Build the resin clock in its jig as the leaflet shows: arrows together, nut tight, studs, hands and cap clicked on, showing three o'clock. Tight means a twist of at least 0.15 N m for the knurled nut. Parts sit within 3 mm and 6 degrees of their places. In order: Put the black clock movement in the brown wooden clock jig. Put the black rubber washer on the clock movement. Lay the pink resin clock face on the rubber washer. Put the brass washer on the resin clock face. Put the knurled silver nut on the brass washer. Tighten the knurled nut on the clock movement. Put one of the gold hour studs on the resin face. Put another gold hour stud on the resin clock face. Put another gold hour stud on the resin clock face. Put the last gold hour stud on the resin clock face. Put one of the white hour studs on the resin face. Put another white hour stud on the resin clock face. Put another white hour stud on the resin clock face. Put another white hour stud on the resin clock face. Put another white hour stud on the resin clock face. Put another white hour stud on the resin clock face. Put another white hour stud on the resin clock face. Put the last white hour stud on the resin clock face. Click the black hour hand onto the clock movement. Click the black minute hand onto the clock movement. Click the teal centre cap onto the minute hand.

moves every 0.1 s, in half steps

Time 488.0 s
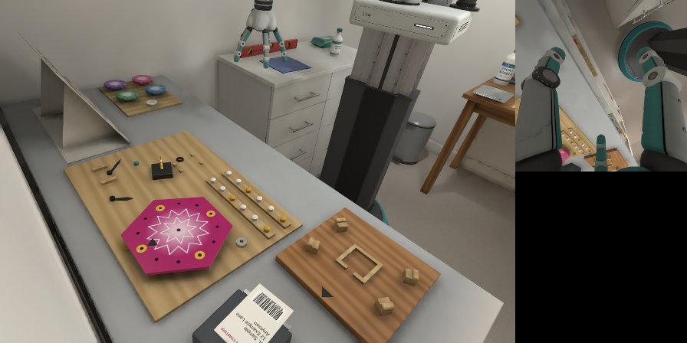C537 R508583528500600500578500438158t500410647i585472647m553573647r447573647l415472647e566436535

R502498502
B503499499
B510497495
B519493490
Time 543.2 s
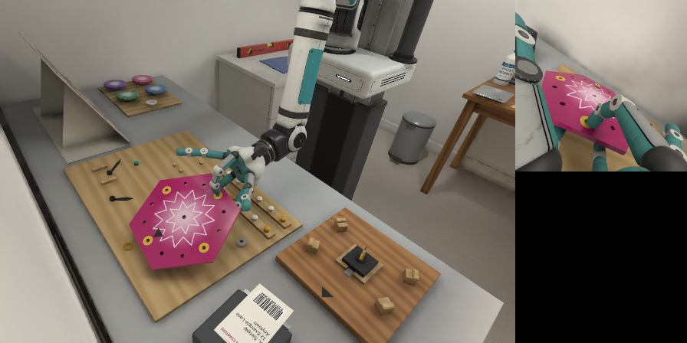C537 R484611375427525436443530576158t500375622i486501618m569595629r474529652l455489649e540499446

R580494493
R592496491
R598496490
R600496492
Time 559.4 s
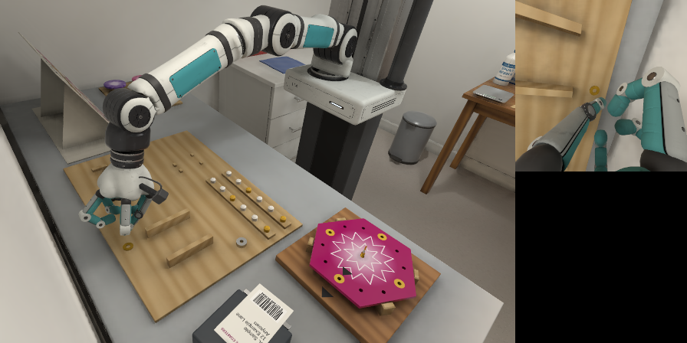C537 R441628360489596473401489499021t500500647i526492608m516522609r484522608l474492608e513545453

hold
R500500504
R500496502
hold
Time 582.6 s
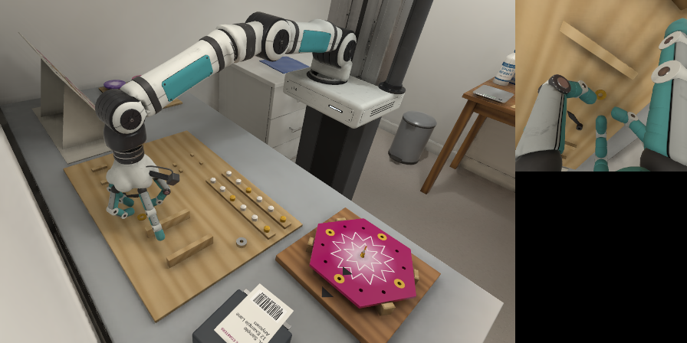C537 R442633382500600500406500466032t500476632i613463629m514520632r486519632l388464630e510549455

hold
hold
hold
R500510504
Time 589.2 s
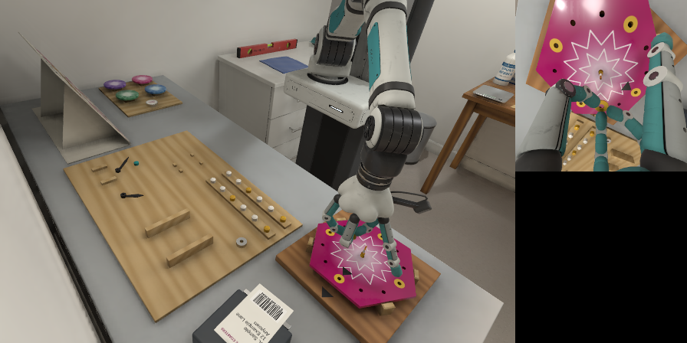C537 R561619356500600500406500465016t500484632i602467638m510513632r491513632l397467638e565512449

R563498488
R536508494
R514516499
R504512502
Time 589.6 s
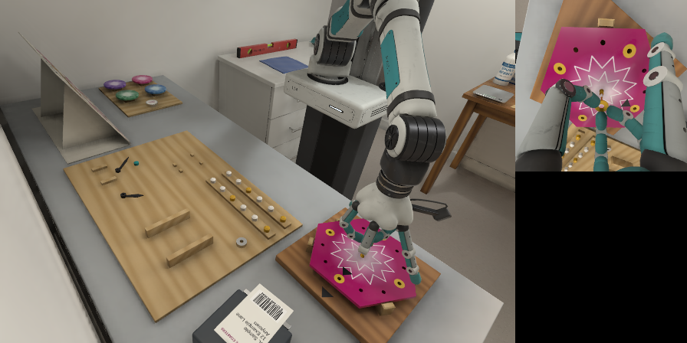C537 R568621355500600500406500465016t500484632i602467638m510513632r491513632l397467638e569514447

hold
R500498504
hold
Ri501499499m498498498r501497498l499499499
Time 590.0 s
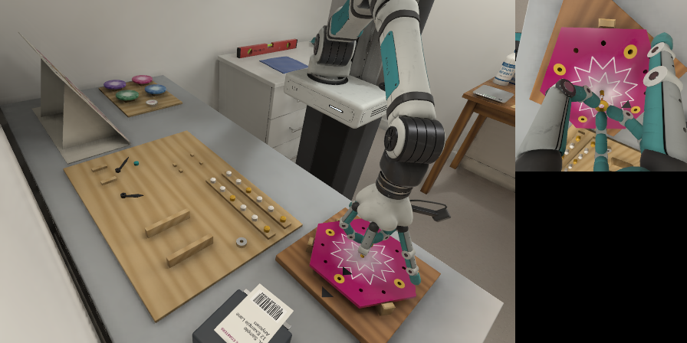C537 R568622355500600500406500465016t500484632i602467638m510513632r491513632l397467638e569514447

hold
hold
hold
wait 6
R498504502i505498496l495499496
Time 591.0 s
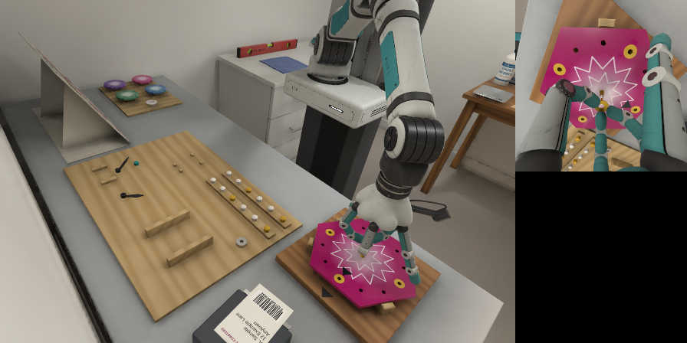C537 R568622355500600500406500465016t500484632i601467639m510513632r491513632l398466638e569514447

R498512502
R498520502
R500522504i505499496l495498496
R500520504i505499496
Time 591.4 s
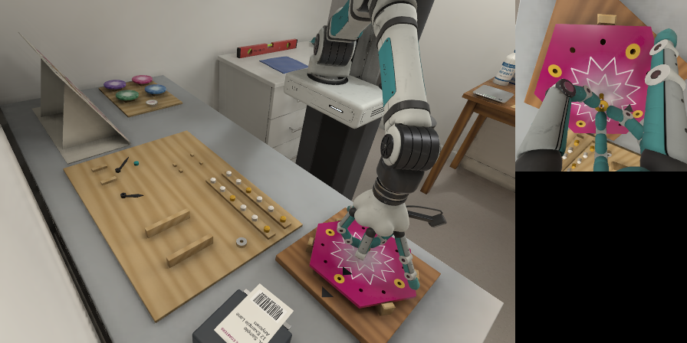C537 R568626355500600500406500465016t500484632i606466636m510513632r491513632l396466637e568516446

R500516502i505499496l495498496
R500508502
hold
hold
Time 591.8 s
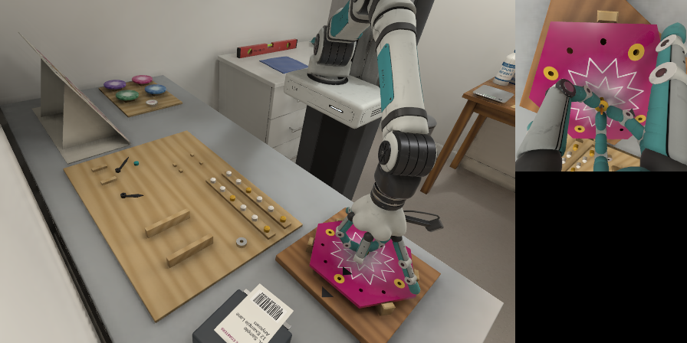C537 R568628355500600500406500465016t500484632i610465632m510513632r491513632l392465634e568517445

R500500502
R502502502
R502504502
R500506502
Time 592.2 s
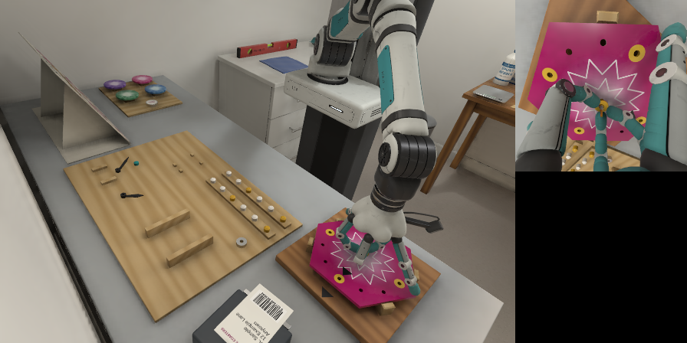C537 R568629355500600500406500465016t500484632i610465632m510513632r491513632l392465634e569517445

R500506502
R500506502
R500506502
R500506504
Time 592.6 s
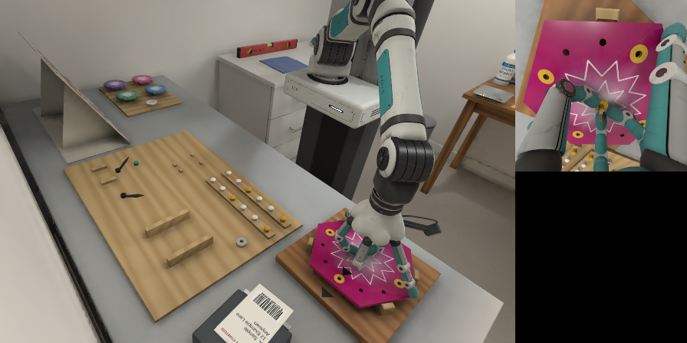C537 R568631354500600500406500465016t500484632i610465632m510513632r491513632l392465634e569518444

hold
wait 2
Rt500502499i502499498m499499499r501499499l498499498
Rt500500501i501500500m500499500r500499500l499500500
Rt500499500m500501500r500501500
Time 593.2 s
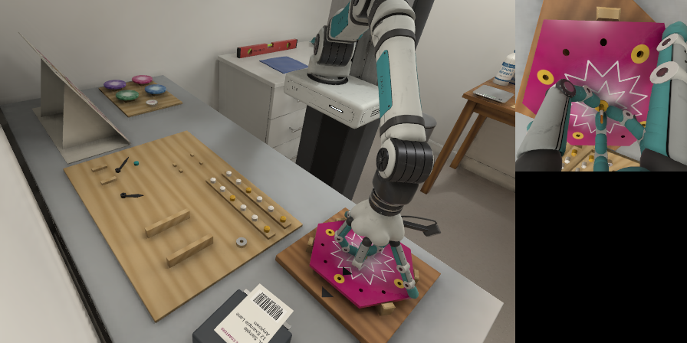C537 R568632355500600500406500465016t500484633i611464631m510513632r491513632l392464633e569518444

Ri499500501m501501500r499501500
Rt500498499m501502500r499502500
Rt500495500i501499499m503504500r497505500l498499498
Rr497504500l497499497
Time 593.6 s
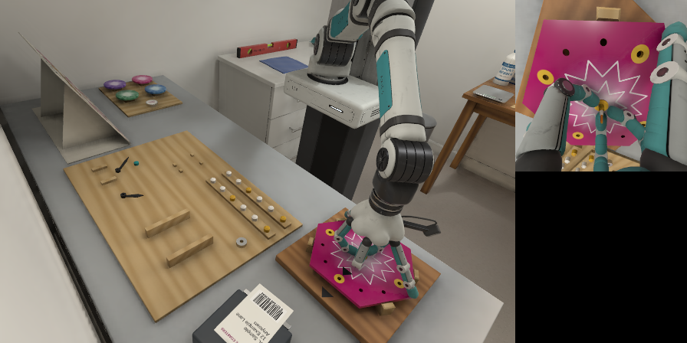C537 R568632355500600500406500465021t500481632i611464631m511515632r490515632l391465633e569518444

Ri502499498l496499497
hold
hold
R500492502
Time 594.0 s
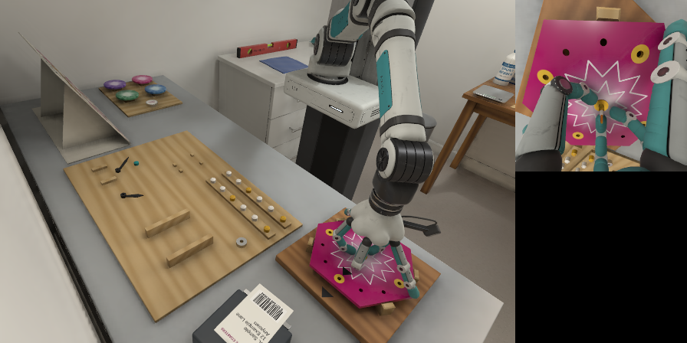C537 R568632355500600500406500465027t500478633i612463630m513517632r487517633l387463629e569518444

R500484502
R500470502
R500456504500500502500
R500454504
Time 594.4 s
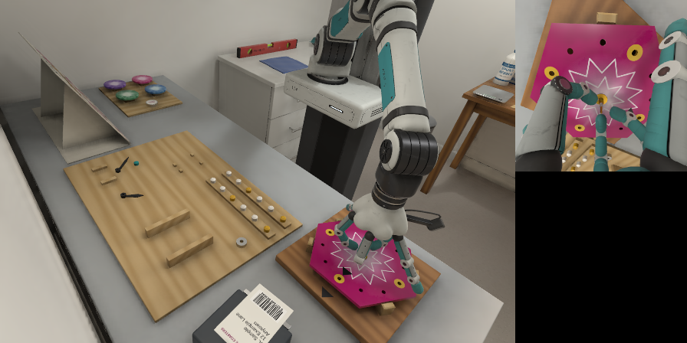C537 R568626355500600500406500465027t500478633i613463629m513517632r487517633l387464630e569516445

R500462502
R500476502
R500488502
hold
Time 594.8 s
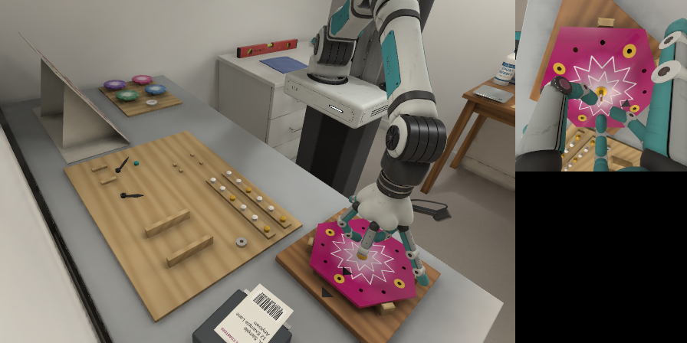C537 R568621355499600500406500465027t500478633i613463629m513517632r487517633l387464630e569514447

hold
hold
Rt500497503i499501501m502503503r498503503l501500501
Rt500483511i493503506m510514512r490514512l507502506
Rt500463516i483506512m525534517r475534517l517505512
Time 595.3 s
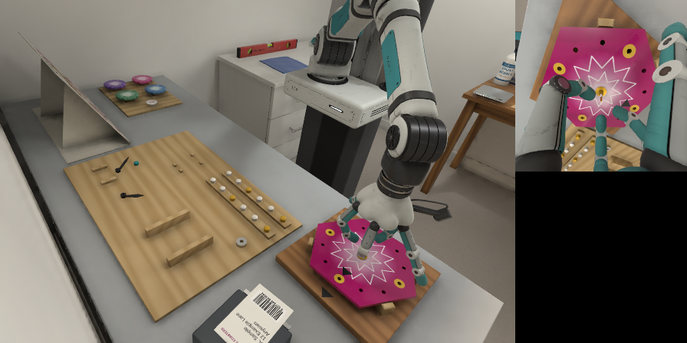C537 R568621355499600500406500465048t500468641i609465633m518525641r481526641l391465633e569514447

Rt500444511i477507514m531543512r469543512l523507515
Rt500452503i480506511m528538503r472538502l520507511
Rt500470497m519526497r482525496l512504506
Rt500487497
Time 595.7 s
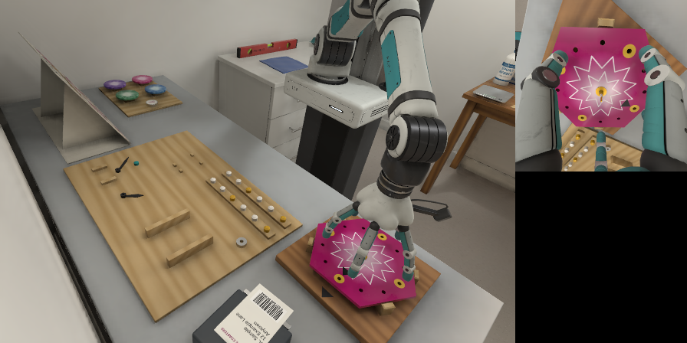C537 R568621355499600500406500465157t500413647i587472646m551570648r450569648l413472646e569514447

hold
hold
Rr499501500
R500494504t500507500i496501500m498497499r502497500l504501500
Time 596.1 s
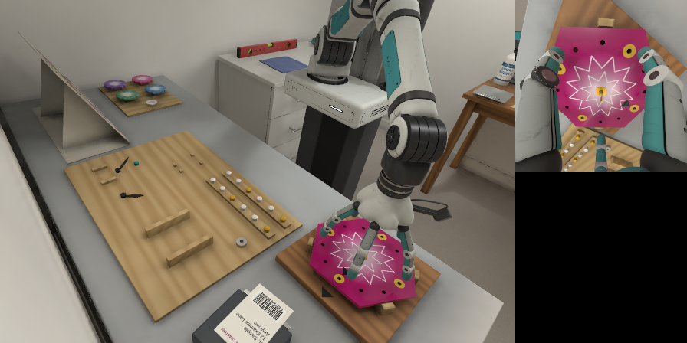C537 R568621355499600500406500465158t500410646i586472646m553573647r447572646l414472647e569514447

R500490504t500511500i492502500m496494499r505493500l507502500
R500478502t500512500i490503500m494492499r506491500l509503500
R500466502t500509500i490503500m494492500r506491500l509503500
R500452502t500506500i490503500m494492500r506492500l510503500
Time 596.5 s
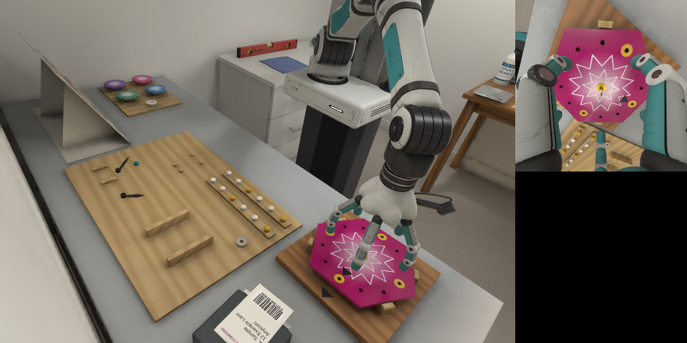C537 R568616355499600500406500465137t500424647i573476647m546563647r455562647l426476647e569512448

R500440502t500505500i490504500m494492500r506492500l510503500
R500430502t500504500i490504500m494491500r507491500l510504500
R500424504t500505500i490504500m493491500r507491500l510504500
R498424504500498500500t500506500i489503500m493491500r507491500l511504500
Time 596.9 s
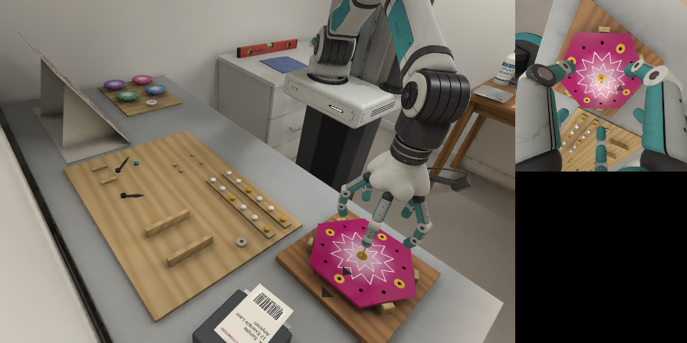C537 R568601355499600500406499465115t500430647i561480646m538552647r463551647l438480647e569508452

R496426502t500508500i489503500m493491500r507491500l511503500
R488434505500492500500t500508500i489503500m493491500r507491500l511503500
R478448507500486500500t500509500i489504500m493491500r507490500l511503500
R466464508500480500500t500509500i489504500m493490500r507490500l511504500
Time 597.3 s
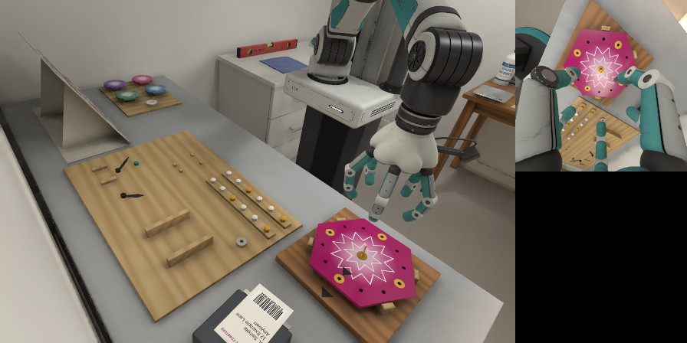C537 R565589355499600500409499458090t500441647i548484647m530542647r471540647l451484647e568504455

R459478510500474500500t500508500i489504500m493490500r507490500l511504500
R453490513500470500500t500509500i489504500m493490500r507490500l511504500
R449498513500466500500t500510500i489504500m493490500r507490500l511504500
R447502511500466500500t500511500i489504500m493491500r507491500l511503500
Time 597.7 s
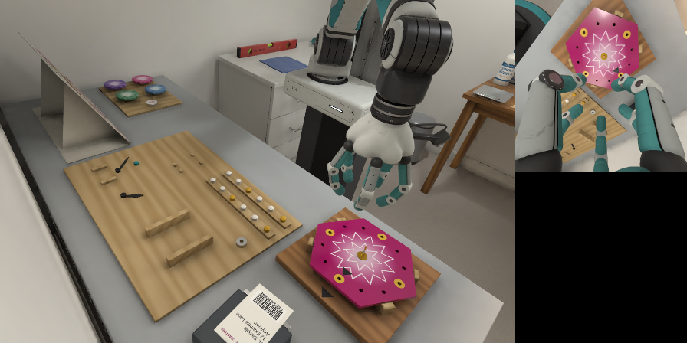C537 R554588357500600500422500438063t500453647i535489647m522530647r479528647l464489647e564503457

R447504511500466500500t500511500i488503500m493491500r506491500l511503500
R447504513500466500500t500511500i495501500m497495500r503495500l506502500
R447504513500466500500t500511500i495501500m497495500r502496500l506502500
R449504513500466500500t500511500i497501500
